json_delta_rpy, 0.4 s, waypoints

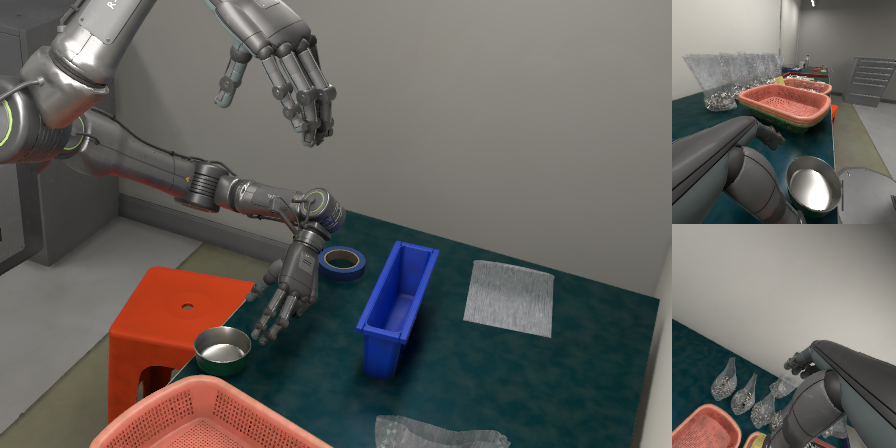R 706 21 735, 0 0 -100, 100 0 0, 114, tips 18 -13 147, 25 124 148, 5 125 149, -15 125 145, -33 123 122. L 464 396 103, -42 -43 -80, -66 75 -5, 114, tips 18 13 147, 28 -124 148, 7 -125 149, -12 -48 78, -25 -46 71. Camera 1217 -812 1170, -38 77 -51, 87 49 8

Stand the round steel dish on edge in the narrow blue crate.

{"right": {"position": {"x": 0.1, "y": 0.2, "z": -0.3}, "rotation": {"roll": 0.1, "pitch": -0.1, "yaw": 0.0}}, "left": {"position": {"x": -4.0, "y": -8.9, "z": -20.3}, "rotation": {"roll": -10.9, "pitch": 16.0, "yaw": 4.4}, "thumb": {"thumb_x": 0.0, "thumb_y": 0.1, "thumb_z": 0.1}, "index": {"index_x": 0.1, "index_y": -0.1, "index_z": 0.0}, "middle": {"middle_x": -0.1, "middle_y": 0.3, "middle_z": -0.5}, "ring": {"ring_x": 0.5, "ring_y": 0.2, "ring_z": 0.3}, "little": {"little_x": 0.7, "little_y": -0.3, "little_z": -0.2}}}
